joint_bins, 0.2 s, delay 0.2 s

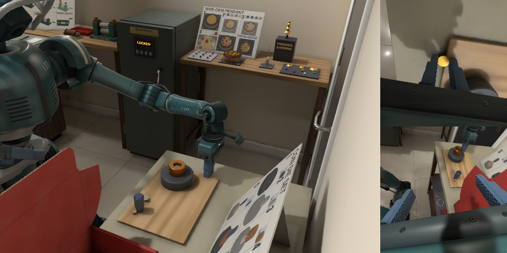R joints 7 53 32 138 -63 88 -48, 299 -215 264, 27 81 -51, 91 -4 42, 110. L joints 60 25 -45 64 -123 100 23, 583 217 21, 0 -11 -99, -4 -99 11, 21. Torso joints 382. Camera 865 -624 700, -34 80 -50, 92 40 3

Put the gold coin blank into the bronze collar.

128 128 128 128 128 128 128 255 128 129 129 130 129 128 128 41 128
